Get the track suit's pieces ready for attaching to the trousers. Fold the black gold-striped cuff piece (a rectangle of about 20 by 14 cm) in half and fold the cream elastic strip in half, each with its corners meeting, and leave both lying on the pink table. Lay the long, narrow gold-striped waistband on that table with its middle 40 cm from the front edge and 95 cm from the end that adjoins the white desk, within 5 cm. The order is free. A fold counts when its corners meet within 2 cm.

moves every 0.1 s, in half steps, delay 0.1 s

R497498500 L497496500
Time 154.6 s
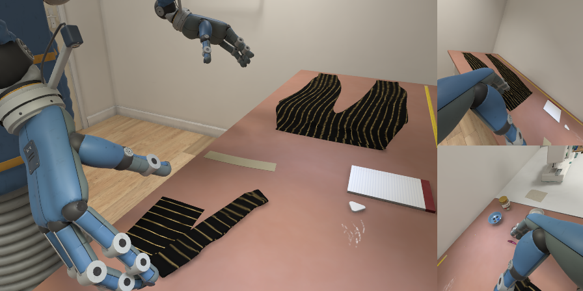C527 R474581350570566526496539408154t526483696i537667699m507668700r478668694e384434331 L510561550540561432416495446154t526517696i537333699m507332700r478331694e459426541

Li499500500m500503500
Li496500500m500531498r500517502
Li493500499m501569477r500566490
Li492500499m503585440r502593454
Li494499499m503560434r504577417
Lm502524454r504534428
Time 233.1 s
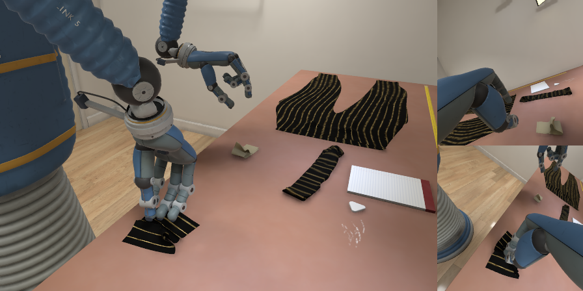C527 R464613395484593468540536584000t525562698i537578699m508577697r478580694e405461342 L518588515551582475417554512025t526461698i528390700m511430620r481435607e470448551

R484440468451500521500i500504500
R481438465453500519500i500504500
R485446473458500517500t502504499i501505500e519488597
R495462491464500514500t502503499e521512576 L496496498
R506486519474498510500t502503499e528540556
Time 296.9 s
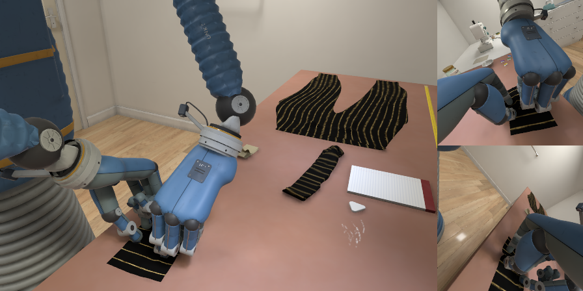C527 R457622391527596492541496591005t525550698i530593701m511570620r482565607e373498295 L476622380483598509542499591003t527442698i529397701m511430620r481435607e463471447

Rt501506500i501491499 Lt500495499
Rt501506500i501490498 Lt500496500
Rt501506500
Rt501506500 Lt500497500
Rt501507500 Lt500496500
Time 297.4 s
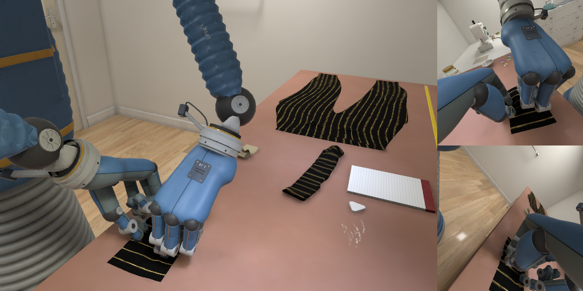C527 R456622390527596491541497591000t525557699i531582700m511570620r482565607e373498295 L476622380483598509543499590000t527435698i529397700m511430620r481435607e463471446

Rt501508499 Lt499496500
Rt502509499 Lt499499500i500502500
Rt502510499 Lt500496498i501509498m500500498r500500498
Rt502505499i500499500 Lt501490496i502515496m500501495r500500495
Rt503511497i501493498m500500498r500500498 Lt501486495i502518495m500501495
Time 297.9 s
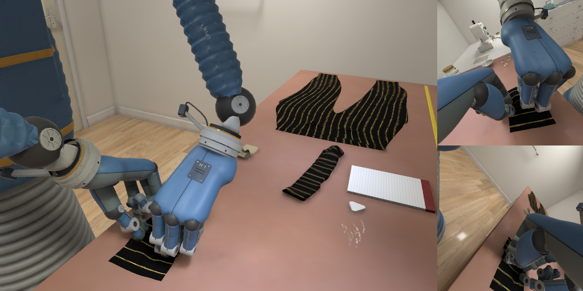C527 R456622390527596491541497591000t524561700i531584700m511570620r482565607e373498295 L477623380483598509542499591000t527430697i529402699m511430619r481435605e463471446

Rt504517494i503486495m500499495r500500495 Lm500501495r500500495
Rt504522493i503482493m500499495 Lm500500495r500500495
Rm500499495r500500495 Lm500500495
Rm500500495r500500495 Lm500500495r500499496
Ri503483494m500500495 Lm500500495r500499496
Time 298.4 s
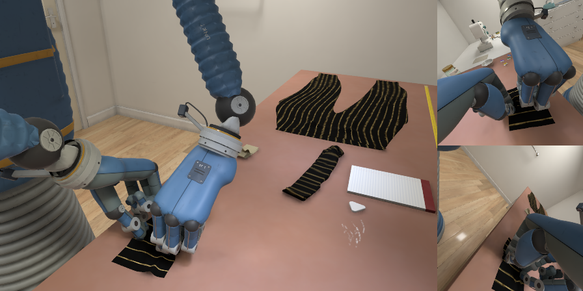C527 R456622391527596492541497591000t523562699i531582700m511569614r482565601e373498295 L476623380483598510542498591000t527428697i529406699m511430611r481435598e462471446

Rm500500495r500501496 Lm500500495r500499496
Rm500500495r500501496 Lm500500495r500499496
Rm500500495r500501496 Lm500499496r500499497
Rm500500495r500501496 Lm500499497r500498497
Rm500501496 L498506507m500498498r500498498
